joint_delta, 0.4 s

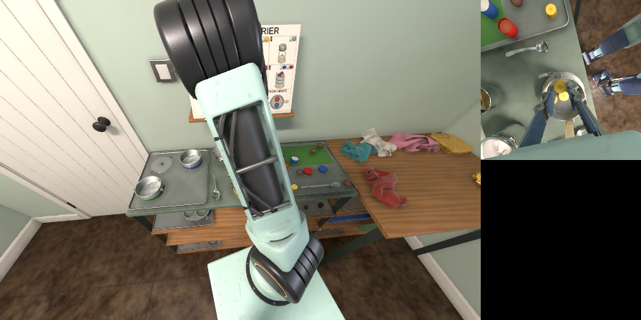R joints -26 26 -35 129 5 31 94, 380 -85 87, -5 -20 -98, -97 25 0, 28. Torso joints 354. Base. Head -20 48. Camera -6 108 688, 63 -23 -74, -34 -94 0

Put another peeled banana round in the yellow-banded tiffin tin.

R516529520497519475491497 B500500500
